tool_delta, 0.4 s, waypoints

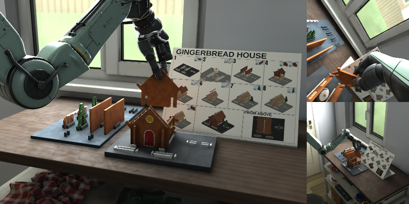R 21 149 875, 32 94 -14, 24 6 97, 1, tips 19 46 149, 31 66 150, 8 68 150, -13 52 68. Base. Camera 351, 1 26 97, 100 -2 0

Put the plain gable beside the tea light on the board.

R497494511501501506499t503513496i498491496m500494497r500499500 B500500500
